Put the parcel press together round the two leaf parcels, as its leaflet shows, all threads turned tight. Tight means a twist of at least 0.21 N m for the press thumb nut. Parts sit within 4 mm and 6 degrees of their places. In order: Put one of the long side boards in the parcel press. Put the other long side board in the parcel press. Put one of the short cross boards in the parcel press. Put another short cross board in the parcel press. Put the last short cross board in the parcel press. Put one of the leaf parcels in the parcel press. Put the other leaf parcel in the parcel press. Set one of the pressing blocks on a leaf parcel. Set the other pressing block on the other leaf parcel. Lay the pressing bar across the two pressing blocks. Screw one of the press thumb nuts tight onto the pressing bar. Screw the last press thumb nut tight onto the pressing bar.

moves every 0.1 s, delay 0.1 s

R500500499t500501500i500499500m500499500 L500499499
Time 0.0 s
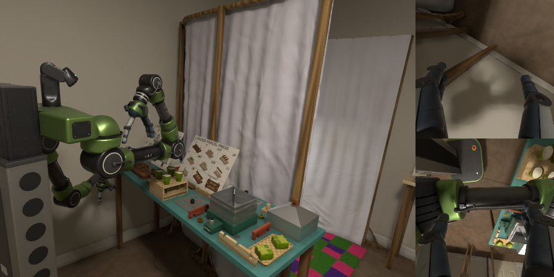C512 R434555497500600500550500586126t500425646i512574647m488574647e463577541 L338703648509588547452545425126t500575645i512426647m488426647e322659552

R502496500497501502500t500509500i500491500m500491500 L500499494500502500500
R505491501493503504500t500512500i500488500m500488500 L499499486501506500500
R509483501486505509500t500511500i500489500m500489500 L500498474502513500500
R513475501479507515500t500510499i500490499m500490499 L502498462503520500500
R515465498472509520500t500511500i500489500m500489500 L505496452503526501500
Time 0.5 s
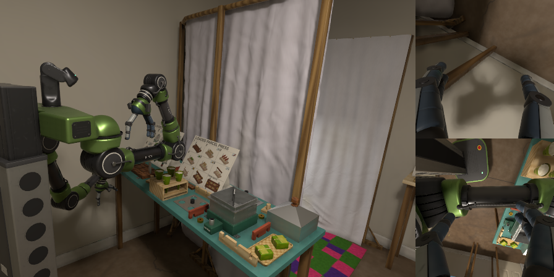C512 R436551498491599487554516583104t500439646i512560647m488560647e466580539 L338703642514587547443546432126t500575645i512426647m488426647e321661545

R515456496466510525500t500511500i500489500m500489500 L508495446503531502500
R515447494463511528500t500512500i500488500m500488500 L511493444503534503500
R514440494461510531500t500511500i500489500m500489500 L513491445503536504500
R515434496462509532500t500511500i500489500m500489500 L514490448503537505500
R517430499463508533500t500511500i500489500m500489500 L515489450502537506500
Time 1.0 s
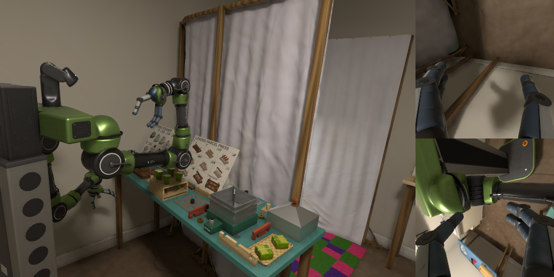C512 R441529495451570448545571554071t500455646i512543647m488543647e474588531 L343700620531586540417545467126t500575645i512426647m488426647e316665523

R521428504464508533500t500504500i500497500m500497500 L515489453502537508500
R526427509465507533500t500512498i500491499m500491499 L515488456502538509500
R531427514466506533500t500503500i500498500m500498500 L512488459501538510500
R536429519467506533500t500511498i500491499m500491499 L510488461501538511500
R541432523468505533500t500498500i500500501m500500501 L507489464500537512500
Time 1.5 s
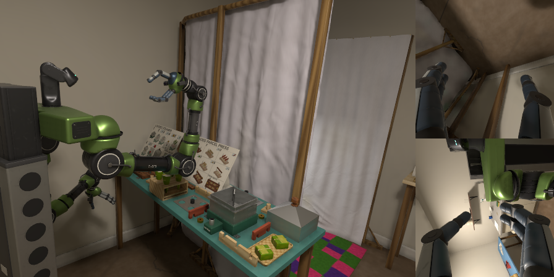C512 R452499498425512434508599509051t500466645i512534646m488534646e480593523 L348696602537590523407534516126t500575645i512426647m488426647e311665510

R547436526469505533500i500501500m500501500 L504489466500537513500
R553441529470505533500t500495501 L501489469500537514500
R557446532471505533500 L497489471500536515500
R562453534472504534500 L494490474500536516500
R566459536473504534500 L491490476499535517500
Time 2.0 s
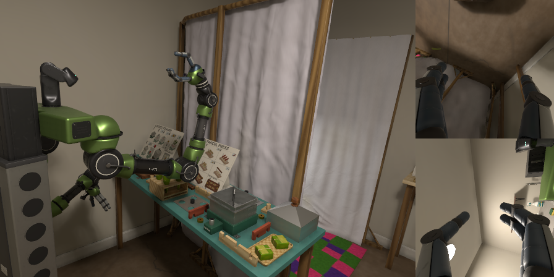C512 R474474510430453447462588472054t500464645i512535647m488535647e483597517 L348691589526596507423516561126t500575645i512426647m488426647e306663504

R570467537474504534500 L489491480499534518500
R573474538474504534500 L488491484499531518500
R575483537475504534500 L488493488500527516500
R576490536476504534500 L490494492500521512500
R577499534476504534500 L493496495500514508500
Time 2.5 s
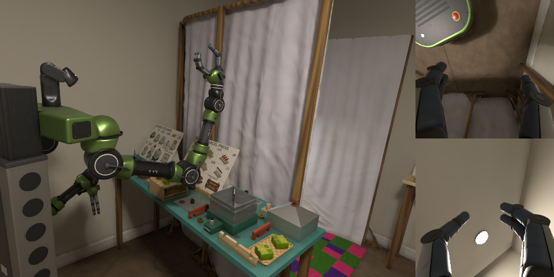C512 R505463525460412474427548452055t500464645i512535647m488535647e485599513 L343688582504600500452502588126t500575645i512426647m488426647e302662501

R578507533476504535500
R578517531477504535500 L498499499500503502500
R577524528477504535500
R573532524478503535500
R569538521479503535500
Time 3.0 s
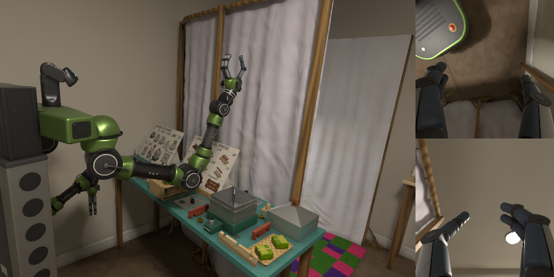C512 R539470538507400504414492450055t500464645i512535647m488535647e487601508 L342688582500600500458500591126t500575645i512426647m488426647e301662501

R561542516481503533500
R551542512483503530500
R539537508486502525500
R529531505489502520500
R519521503492501513500
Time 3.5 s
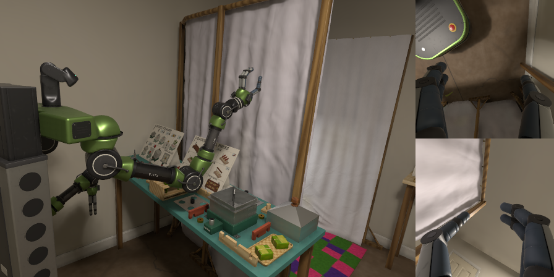C512 R561486543545414524424449459055t500464645i512535647m488535647e489602505 L342688582500600500458500591126t500575645i512426647m488426647e301662501

R510512501
hold
hold
R498499500500500501500
hold
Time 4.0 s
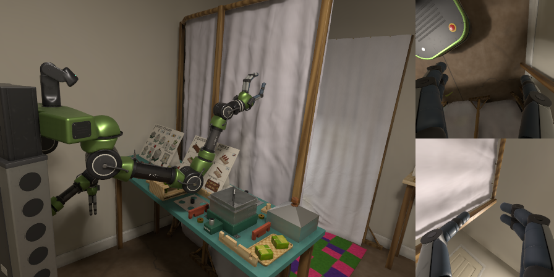C512 R564490543550418527427443462055t500464645i512535647m488535647e489602504 L342688582500600500458500591126t500575645i512426647m488426647e301662501

hold
hold
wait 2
R497497499 L499499499
R496497499 L498499499
hold
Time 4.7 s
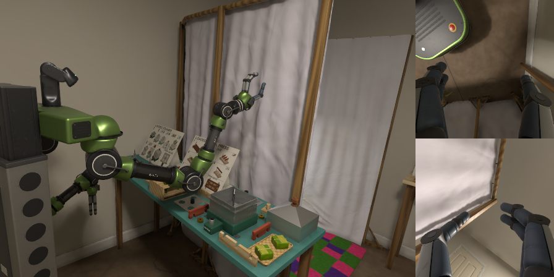C512 R564489543551418527428443462055t500464645i512535647m488535647e489602504 L342688582500600500458500591126t500575645i512426647m488426647e301662501

R497498499
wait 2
R498498499
R498496499 L499497500
R498492499e500493501 L499493500e501494501
R498487499e499488501 L499488500e501488501
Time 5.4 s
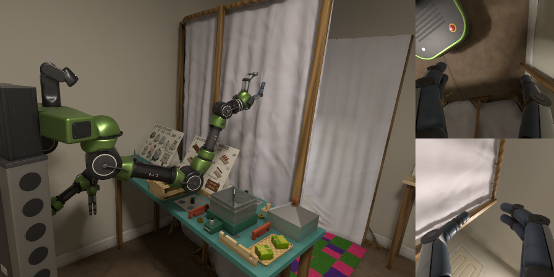C512 R563488543551418527428443462055t500464645i512535647m488535647e489601504 L342687582500600500458500591126t500575645i512426647m488426647e301662501

R498482499e499483501 L499484499e500482500
R498478499e499479501 L499480499e500478500
R498474500e500475501 L499475499e501475501
R498469500e500471501 L499470500e502474502
R498466500e501468502 L499467500e502474503
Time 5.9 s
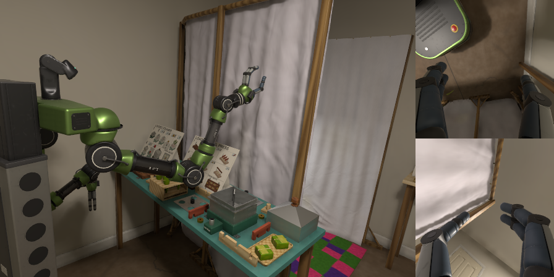C512 R563480543551418527428443462055t500464645i512535647m488535647e489593504 L342678582500600500458500591126t500575645i512426647m488426647e301653501

R498466499e501468501 L499468500e502474503
R498469499e500471501 L499470500e502474502
R498471499e500472501 L499472500e501473502
R498472499e499473501 L499473499e501473501
R498472499e499474501 L499474499e500473501
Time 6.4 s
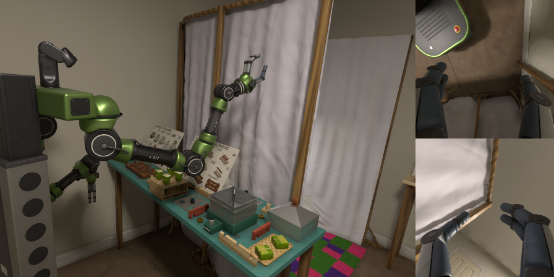C512 R564467543551418527428443462055t500464645i512535647m488535647e490581505 L342666582500600500458500591126t500575645i512426647m488426647e302643502

R498472499e500473501 L499473499e501473501
R498472499e499474501 L499473500e501473501
R498471500e500472501 L499472500e501473502
R498471500e499473501 L499473500e501473501
R497472500e499473501 L499473500e501473501
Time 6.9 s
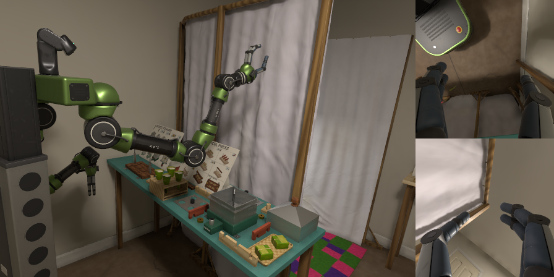C512 R564456543551418527428443462055t500464645i512535647m488535647e490570505 L342655582500600500458500591126t500575645i512426647m488426647e301632502

R497472499e499474501 L499474500e501473501
R497473499e499474501 L499474499e501473501
R498473499e499474500 L499474499e501473501
R498473499e499474500 L499474499e500473501
R498471499e500472501 L499472500e501473501
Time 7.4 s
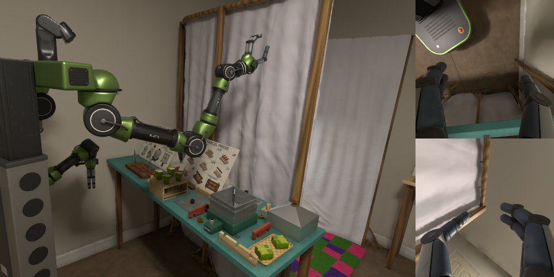C512 R563446543551418527428443462055t500464645i512535647m488535647e490559505 L342644582500600500458500591126t500575645i512426647m488426647e301621501

R498471499e500472501 L499472500e501473501
R498471499e500472501 L499472500e501473501
R498471500e500472501 L499472500e501473501
R498472500e499473501 L499473499e501473501
R498472500e499474501 L499474499e501473501
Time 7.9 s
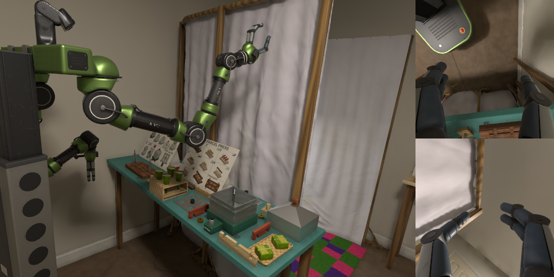C512 R564435543551418527428443462055t500464645i512535647m488535647e490548505 L342633582500600500458500591126t500575645i512426647m488426647e301610502

R498472499e499473501 L498473499e501473501
R498471499e500473501 L498473500e501473501
R497471499e500473501 L498472500e501473501
R497472499e499473501 L499473500e501473501
R497472499e499473501 L499472500e501473501
